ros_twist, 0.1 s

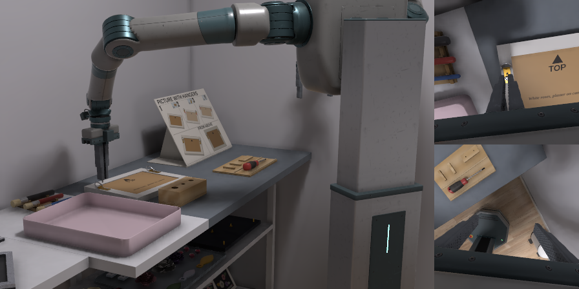R 489 -180 296, 0 0 -100, 0 -100 0, 128. L 466 660 67, 0 0 -100, 54 -84 0, 7. Base. Camera -1403 1071 580, 89 -40 -21, -40 -91 0

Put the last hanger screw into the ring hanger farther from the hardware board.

right_twist: {linear: {x: 0.000, y: 0.000, z: 0.000}, angular: {x: 0.00, y: 0.00, z: 0.00}}
right_gripper: {position: 0.128}
left_twist: {linear: {x: 0.009, y: -0.004, z: -0.020}, angular: {x: 0.00, y: 0.00, z: 0.00}}
left_gripper: {position: 0.000}
cmd_vel: {linear: {x: 0.000, y: 0.000}, angular: {z: 0.00}}
